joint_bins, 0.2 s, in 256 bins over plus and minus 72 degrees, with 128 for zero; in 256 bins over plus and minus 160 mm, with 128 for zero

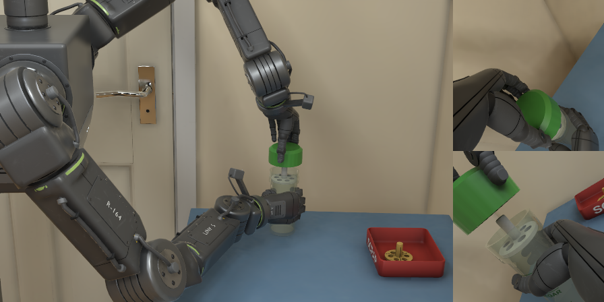R joints 29 -3 -67 74 -49 -22 160, 494 242 897, 17 97 -16, 98 -17 1, 25, tips 13 16 103, 18 56 104, 3 51 104, -10 58 101, -21 67 91. L joints 127 25 -143 114 84 -75 143, 490 218 998, 0 0 -100, -43 -90 0, 60, tips 13 -3 106, 18 -75 105, 3 -75 105, -10 -70 102, -23 -71 91. Torso joints 747. Base. Camera 287 -1091 1466, 6 94 -34, 100 -6 1

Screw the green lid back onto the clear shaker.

128 128 128 128 128 128 128 30 128 128 128 128 128 128 128 128 128 128 128 128 128 128 128 127 128 128 128 128 128 129 143 128 128 128 128 128 128 128 128 128 128 128 128 128 128 128 128 128 128 128
